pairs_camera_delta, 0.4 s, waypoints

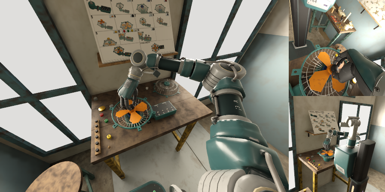R -66 48 487, 3 75 66, -62 53 -58, 21, tips 13 28 124, 24 64 125, 7 64 125, -10 40 60, -21 39 55. Base. Head -21 43. Camera 499, -2 -75 -66

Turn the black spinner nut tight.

position x=+0 y=+2 z=+0 rotation rx=+0.5 ry=+37.2 rz=+33.0 grip=-15 thumb thumb_x=+4 thumb_y=+12 thumb_z=-3 index index_x=-1 index_y=-7 index_z=-2 middle middle_x=-1 middle_y=-7 middle_z=-2 ring ring_x=+0 ring_y=+0 ring_z=-2 little little_x=+0 little_y=+1 little_z=-3 | base forward=+0 left=+0 turn_left=+0.0
